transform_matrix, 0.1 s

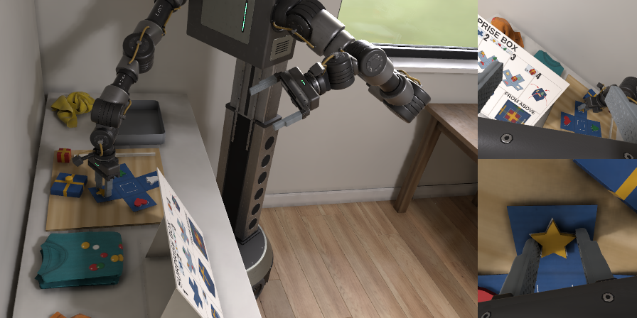R 582 -56 29, 5 0 -100, -4 -100 -1, 39. L 436 413 504, 81 -40 -42, -29 -91 31, 110. Base. Camera 1304 975 1040, -68 -48 -56, -65 75 14
right matrix: 0.998 -0.037 0.051 0.582 -0.037 -0.999 0.005 -0.056 0.051 -0.007 -0.999 0.029; gripper: 0.039
left matrix: 0.507 -0.286 0.813 0.436 0.132 -0.907 -0.401 0.413 0.852 0.311 -0.422 0.504; gripper: 0.110
base: 0.000 0.000 0.000

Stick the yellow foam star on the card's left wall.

right matrix: 0.998 -0.038 0.053 0.583 -0.038 -0.999 0.003 -0.056 0.053 -0.005 -0.999 0.024
left matrix: 0.507 -0.286 0.813 0.436 0.131 -0.907 -0.401 0.413 0.852 0.310 -0.422 0.505
